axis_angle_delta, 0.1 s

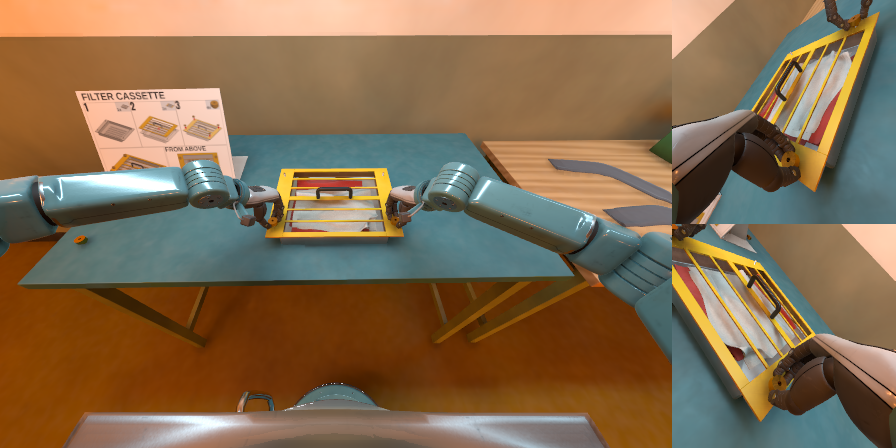R 541 -164 59, 0 0 -100, 95 30 0, 16, tips 14 30 124, 24 62 125, 6 61 124. L 539 174 59, 0 1 -100, -87 49 0, 17, tips 15 -29 124, 24 -62 126, 6 -60 125. Base. Head 0 50. Camera 138 0 520, 64 0 -77, 0 -100 0

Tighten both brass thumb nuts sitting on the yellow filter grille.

right position: 0.1 0.0 0.1; rotation: 0.02 -0.01 -1.00 17.3; gripper: 0.1; thumb: 0.2 1.7 -0.5; index: -0.2 -0.9 -0.3; middle: 0.0 -0.6 -0.2
left position: 0.0 0.0 0.0; rotation: -0.02 0.03 -1.00 16.7; gripper: 0.2; thumb: 0.2 -1.8 -0.5; index: -0.2 1.2 -0.4; middle: 0.0 0.8 -0.3
base: 0.0 0.0 0.0
head: -0.2 0.0
